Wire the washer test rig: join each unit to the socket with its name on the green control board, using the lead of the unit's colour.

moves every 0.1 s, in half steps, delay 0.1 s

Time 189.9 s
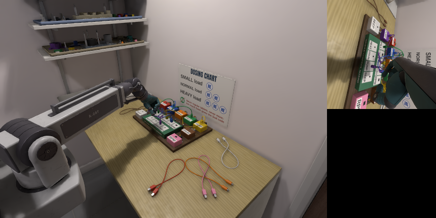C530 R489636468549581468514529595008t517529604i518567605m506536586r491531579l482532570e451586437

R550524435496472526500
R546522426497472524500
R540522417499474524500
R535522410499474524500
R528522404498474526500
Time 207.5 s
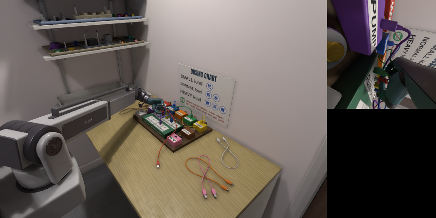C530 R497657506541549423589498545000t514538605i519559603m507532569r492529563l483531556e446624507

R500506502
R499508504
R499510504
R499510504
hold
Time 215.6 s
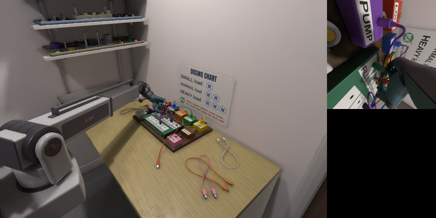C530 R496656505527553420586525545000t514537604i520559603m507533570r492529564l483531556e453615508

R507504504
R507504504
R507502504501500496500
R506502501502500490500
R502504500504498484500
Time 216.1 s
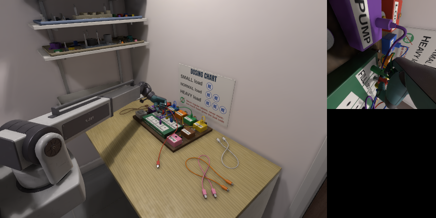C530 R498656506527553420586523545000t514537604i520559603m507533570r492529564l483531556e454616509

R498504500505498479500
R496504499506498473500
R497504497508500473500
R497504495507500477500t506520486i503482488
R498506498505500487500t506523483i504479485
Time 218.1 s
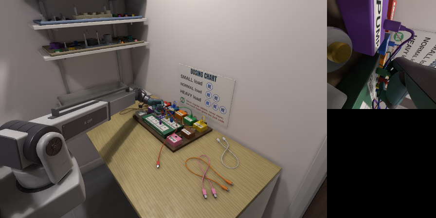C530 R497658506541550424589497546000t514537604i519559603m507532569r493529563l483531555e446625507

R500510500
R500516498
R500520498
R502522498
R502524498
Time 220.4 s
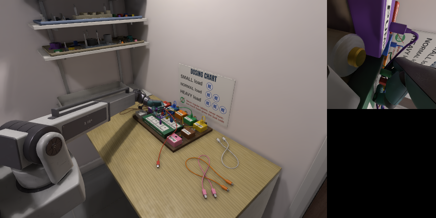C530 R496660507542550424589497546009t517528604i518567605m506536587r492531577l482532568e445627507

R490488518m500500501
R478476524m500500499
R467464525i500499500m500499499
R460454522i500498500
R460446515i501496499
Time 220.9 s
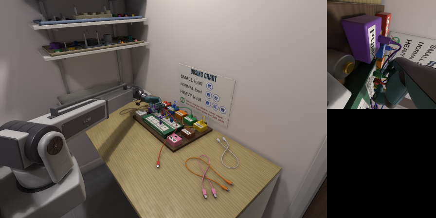C530 R491654512541550424589497546010t518529604i517570606m506537588r492531578l482533570e441623511

R466438506
R479440485500504500500i501497499
R495448458500506500500
R505464431502510500500
R511476416502512502500
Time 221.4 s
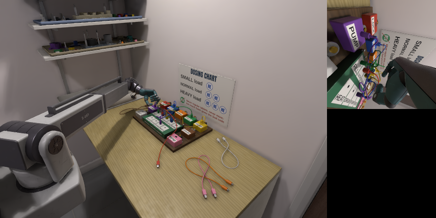C530 R485640508539550423590497544007t518529604i518566605m506536587r492531578l482533570e435610510

R513484409502514502500
R511490406502514500500
R511500406502514500500
R511508408502514502500
R511516406502514502500
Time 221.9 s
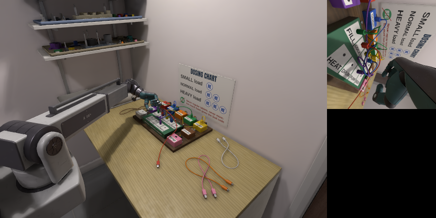C530 R486638484529553420594498533007t517529604i518566605m506536587r492531578l482533570e439606491

R513522407500514500500
R511526406500514500500
R511526408502514502500
R511526408503512503500
R513526409502512502500
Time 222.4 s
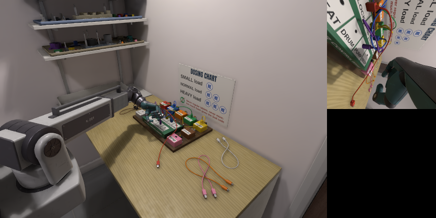C530 R488644459518554418598498521007t517529604i518566605m506536587r492531578l482533570e443610471

R511526408502514502500
R513526407502514500500
R511526406502514500500
R511526408502514502500
R513526409502512502500
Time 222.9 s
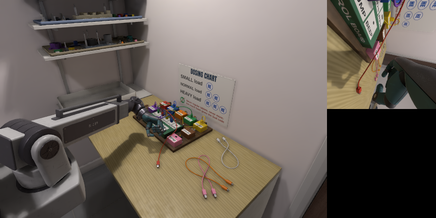C530 R489651434508556418600499509007t517529604i518566605m506536587r492531578l482533570e447614451

R513528409502512500500
R511528414502512500500
R509532424502512502500
R508538446
R505540470500504500500
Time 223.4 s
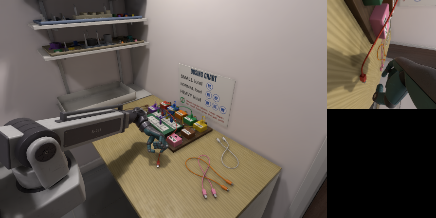C530 R491659412498557418600501498007t517529604i518566605m506536587r492531578l482533570e451618433

R503534488
R503524497
R502512500
R502504500
hold
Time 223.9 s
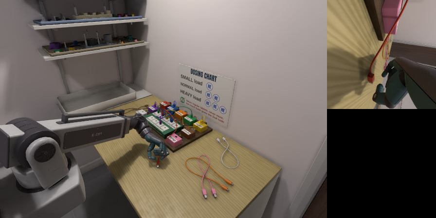C530 R491665409498557418600500497007t517529604i518566605m506536587r492531578l482533570e452624430

hold
R502508500502500500500
R502514502
R503522503504502501500
R504526501
R502526498
R502524500
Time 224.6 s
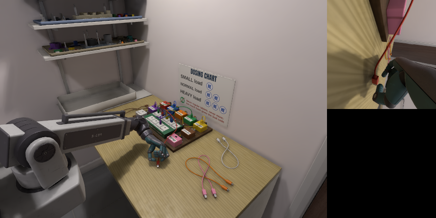C530 R491669410497559419600500496007t517529604i518566605m506536587r492531578l482533570e452627430

R502518500502500500500
R502512500
hold
R502502500500500500500
Rt500501500i500498500
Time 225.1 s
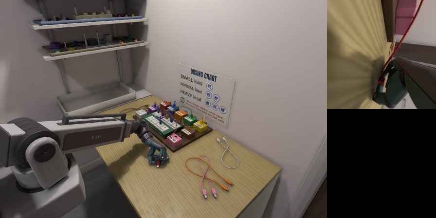C530 R491673410497560420600500496007t517529604i518566605m506536587r492531578l482533570e453630430

Rt500504500i500495499
hold
Rt500504500i500495499
Ri501495499
Rt500502500i501495499
Rt501501498i501497498m500500499
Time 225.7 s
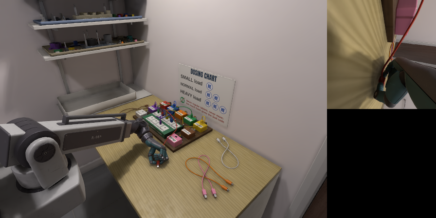C530 R491673410497560420600500496000t517533604i519560604m506536587r492531578l482533570e453630430

Rt501510494i502490494m500499497r500499497l501499498
Rt502518489i503484488m500498496r500499496l501499496
Rt502520488i504482487m500498496l502499496
R502500500t503521487i504481486m500498496r500499496l502499496
R502496500t503522486m500498496r500499496l502500496
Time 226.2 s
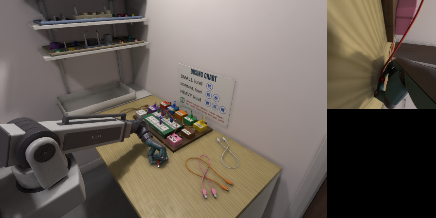C530 R491673410497560420600500496000t518535604i519557603m506534583r492531575l483531566e453630430

R502492500m500499496r500499496l501499496
R502486500m500499496r500499496l501499496
R502478500t503521485m500499496r500499496l500499496
R502468500m500499496r500499496
R502464500m500499496r500499496l500500498
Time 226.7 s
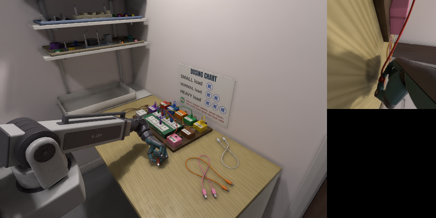C530 R491670410497560420600500496000t518535604i519558604m507532577r492529569l483530560e452628430

R502470498m500499496r500499496l501501498
R502478500
R502488500m500500497r500500497l500501499
hold
hold
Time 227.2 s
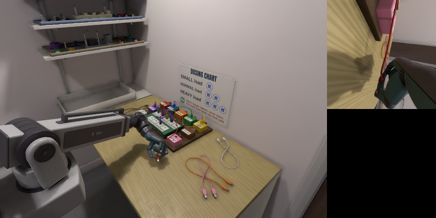C530 R491664410497560420600500496000t518536605i519558604m507531572r492528565l483531557e452622430

Rt503521484m500501498r499501498
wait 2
R505486507502500500500t504528475i507474476
R505470515504498501500t505530472i508473473
R506446526505498503500t505531471i508472472
R506426534507498504500
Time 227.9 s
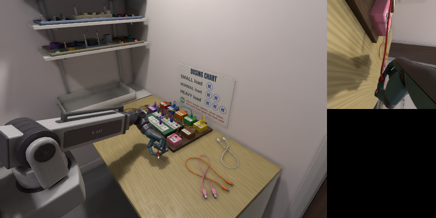C530 R492659412497561421600501497000t518536605i519558604m507533570r492529564l483531557e452619430

R507410543511496505500
R504404544511496505500
R503402542513496505500
R503402542513496505500
R504404544513494507500
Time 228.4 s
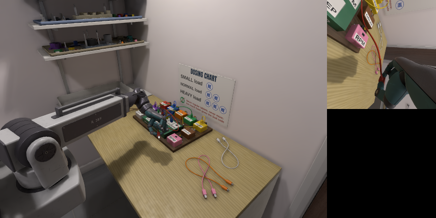C530 R493636423497569428600505501000t518536604i519558604m507533570r492529564l483531557e453598435

R505404550513494507500
R504408552513496505500
R505412557515496506500
R508416563517494508500
R509424570519492508500
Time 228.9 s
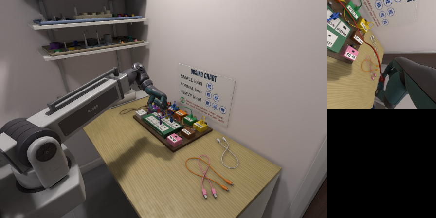C530 R493612437496578438599510506000t518536604i519558604m507533570r492529564l483531557e455574442

R507438576522492509500
R507452584524492510500
R508472588524492512500
R510488591526492512500
R510504592528492511500
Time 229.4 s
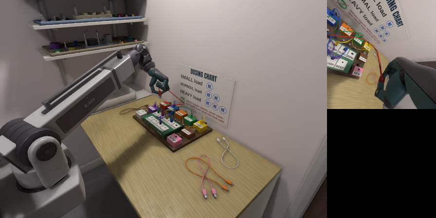C530 R495599459493589454597516516000t518536604i519558604m507533570r492529564l483531557e460556453

R510514592528492511500
R510524592528492511500
R510530592528490511500
R510536592528490511500
R510542592528492513500
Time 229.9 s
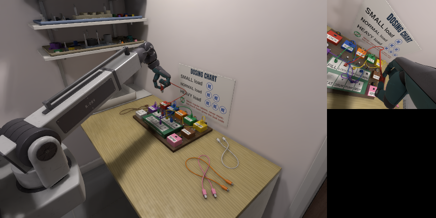C530 R497604484487596476594520528000t518536604i519558604m507533570r492529564l483531557e466555463

R511548593530492513500
R512552591530492511500
R509552586528492511500
R509556584526492510500t506531470
R510556582526492510500
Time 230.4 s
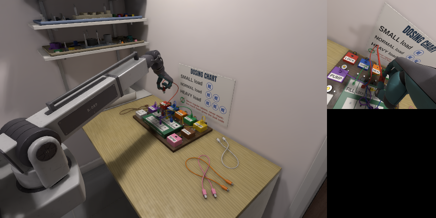C530 R499616509478598498589521540000t518536604i519558604m507533570r492529564l483531557e473565474

R508556580526492510500
R508558580524492510500
R509560578524492510500
R509560578525494508500
R509560578525494508500
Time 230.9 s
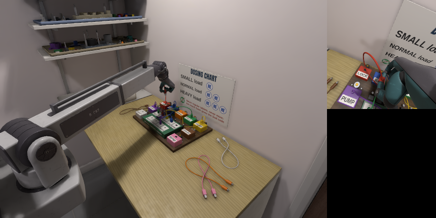C530 R501630531470594516584518551000t518536604i519558604m507533570r492529564l483531557e481579484

R507560577526494510500
R507562577526492510500
R507562567522494509500
R507560557519496508500
R506552534511498505500
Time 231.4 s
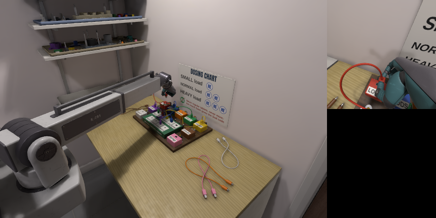C530 R502645552461586532579513559000t518536604i519558604m507533570r492529564l483531557e488597494

R506546518506498501500
R503532503
R502520498
R502510498
hold
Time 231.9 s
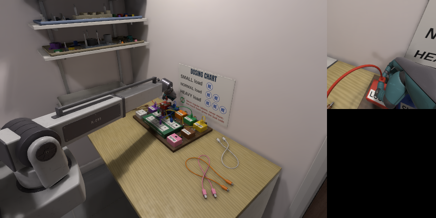C530 R503654555460584535578512561000t518536604i519558604m507533570r492529564l483531557e490607497

hold
Rt505531469i508472473
hold
hold
R501502496502500500500
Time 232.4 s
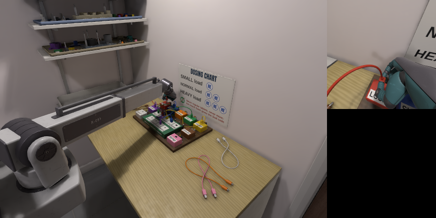C530 R503654556460584535578512561000t517536604i519559604m507533570r492529564l483531557e490608497

R501506496
R501508496502502500500
R500510498
R500512498
R502512498
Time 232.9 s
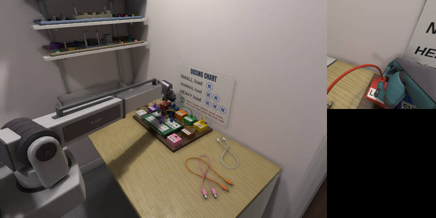C530 R503656555460584537579511560000t517536604i519559603m507533570r492529564l483531557e490610496

R502508498
R503506497
R503508497
R503510497
hold
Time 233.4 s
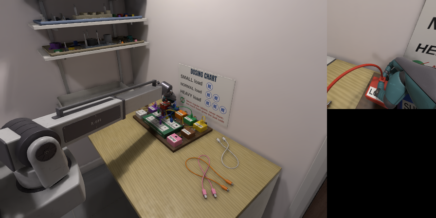C530 R503658555460584537579511560000t518536604i519559603m507533570r492529564l483531557e490612496

Rt505531471i507471475
hold
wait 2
R502510498
R502514498
R502520498
